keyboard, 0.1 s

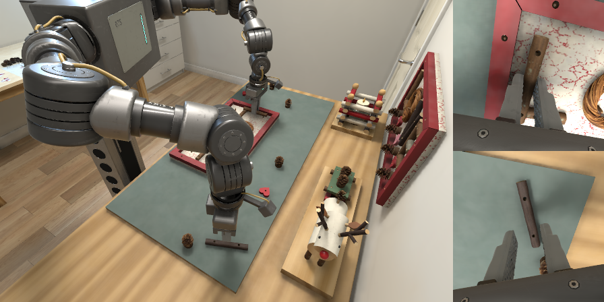R 3 538 306, 0 100 0, -14 0 -99, 29. L 124 582 896, 0 100 -1, -52 -1 -86, 14. Base. Camera 630, 0 68 74, 100 0 0

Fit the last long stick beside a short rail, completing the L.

L> f2 x14
